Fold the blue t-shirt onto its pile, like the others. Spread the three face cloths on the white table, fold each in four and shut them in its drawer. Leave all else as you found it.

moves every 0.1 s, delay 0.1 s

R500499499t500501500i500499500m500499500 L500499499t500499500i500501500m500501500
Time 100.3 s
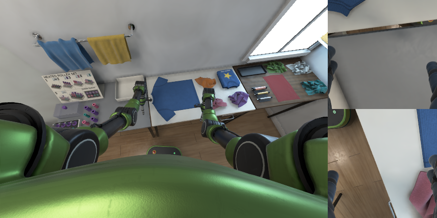C565 R581730347500600500505500600126t500425646i512574647m488574647e563643286 L452730364500600500495500400126t500575645i512426647m488426647e447637303 E503566

Rt500509500i500491500m500491500 L499499498500499500500t500491500i500509500m500509500
R500499498501502500500t500512500i500488500m500488500 L499498498501498500500t500488500i500512500m500512500
R500498498502503500500t500511499i500489499m500489499 L498498497502496499500t500489500i500511500m500511500
R500498498503504501500t500510499i500490499m500490499 L497497497502494499500t500489500i500511500m500511500
R500497498505505501500t500511500i500489500m500489500 L496496497503492498500t500489500i500511500m500511500
R500497498505506501500t500512500i500488500m500488500 L495496496504490498500t500489500i500511500m500511500
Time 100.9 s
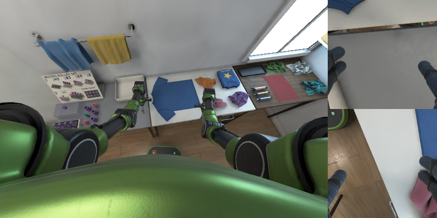C565 R581730347500600502508498600102t500439645i512559647m488559647e563643284 L452730363501600502500502400103t500561646i512440647m488440647e446638301 E503566

R500496498506508501500t500512500i500488500m500488500 L494495496504488498500t500489500i500511500m500511500
R500495498507509501500t500512500i500488500m500488500 L494494495505487498500t500500499i500500499m500500499
R500495498508510502500t500512500i500488500m500488500 L494492496506485497500t500492500i500506500m500506500
R501494498508511502500t500504500i500497500m500497500 L493492494506483497500t500496500i500504500m500504500
R501493498509512502500t500512498i500491499m500491499 L492490495506482497500t500495500i500505500m500505500
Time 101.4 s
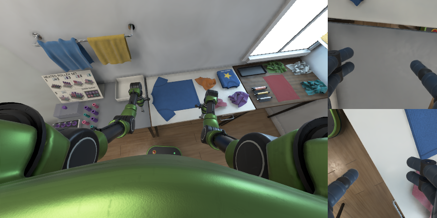C565 R581728347499599512521489597066t500458645i512541647m488541647e563646277 L449727362503600509519508402081t500550646i512451647m488451647e444643292 E503566

R501491498509513502500t500502500i500498500m500498500 L491490494507481497500t500493500i500506500m500506500
R500491497510513502500t500512498i500490499m500490499 L491489495507481497500t500484498i500512499m500512499
R501490497510513502500t500499501i500499501m500499501 L491489495507480496500t500495500i500504500m500504500
R501490498510513502500 L492488495507480496500t500505500i500497500m500497500
R501489498510513502500 L492488495507480496500
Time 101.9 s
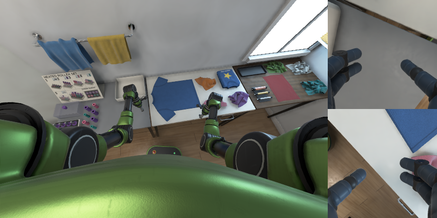C565 R582725346499597526540476589047t500468644i512533646m488533646e561649268 L446723361503598520547516413054t500535645i512463646m488463646e441648280 E503566

R501489498509513503500i500501500m500501500 L492487496506481496500t500506500
R501488498507513504500 L491486496505481496500
R501487499506512505500 L491486497503480495500
R501487499505512506500 L491485497502480494500
R501486499504512507500 L491485497501480493500
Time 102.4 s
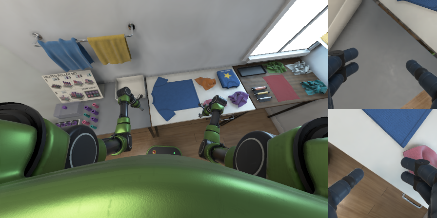C565 R583720347501593538558469575053t500464646i512535647m488535647e559651260 L442717360502596529573519434069t500544645i512458646m488458646e441650270 E503566

R501485499503513507500 L491484497501480492500
R501483499503513507500 L491483497501480492500
R501482499504512507500 L491482497501480493500
R502481499504512507500 L491481497501480493500
R502480499504512507500 L491481496501480493500
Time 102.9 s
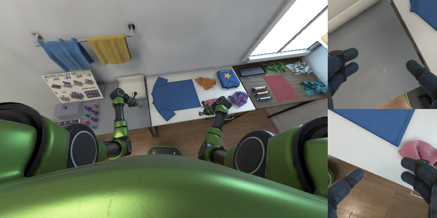C565 R583713347500590543575472560053t500464646i512535647m488535647e558651256 L438709359503595531591510461069t500544645i512458646m488458646e440651264 E503566

R502479499503513507500 L491480497501480493500
R501478499503513506500 L491479497501480493500
R501477499504512506500 L491478497501480493500
R501477499504512507500 L491477497501480493500
R502476499504512507500 L491477496500480493500
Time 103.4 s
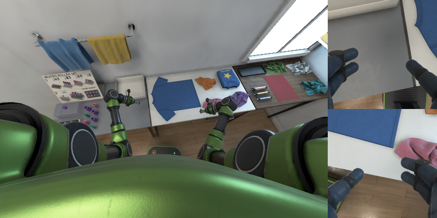C565 R584703347500588548588477542053t500464646i512535647m488535647e557652253 L434700358504594533600499492069t500544645i512457646m488458646e441652259 E503566

R502475500504512507500 L491477497500480493500
R502473500504512507500 L491476497501480493500
R501473500503513507500 L491475497501480493500
R501472499503513507500 L491474497501480493500
R502472499504512507500 L491475497501480493500
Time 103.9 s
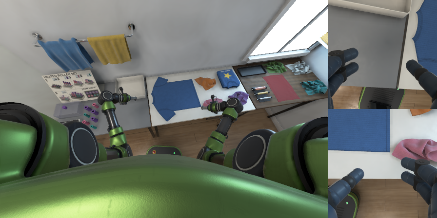C565 R585691347500585553596486523054t500464646i512535647m488535647e555652250 L429690357503594535596488523069t500544645i512457646m488458646e443652254 E503566

R502473499504511506500 L492476497501482493500
R501475500503510505500 L492477498501483494500
R501477500503509505500 L493479498501485495500
R501480500502508505500 L494482498500487496500
R501483499502507504500 L495484498500489496500
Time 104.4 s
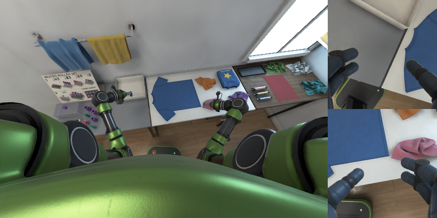C565 R585680348502582557600494505054t500464646i512535647m488535647e554652248 L426679356503593537584478549069t500544645i512457646m488458646e444652251 E503566

R501485499502506503500 L496486498500490497500
R500487499502505502500 L497489498501492497500
R500489499501504502500 L497491498501494498500
hold
R501497499
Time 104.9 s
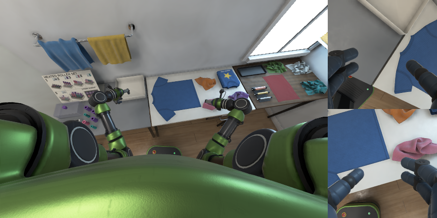C565 R586673348503581558600499496054t500464646i512535647m488535647e554652247 L424673356502593538575474561069t500544645i512457646m488458646e445652250 E503566

L500499499
hold
L500499499
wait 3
R499499498 L499499498
hold
hold
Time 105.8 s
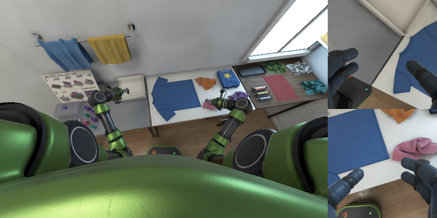C565 R586672348503581558600500495054t500464646i512535647m488535647e554652247 L424672356502593538574473561069t500544645i512457646m488458646e445652250 E503566

hold
B500499500
R500499499 B503494503
B507485507
B512474512
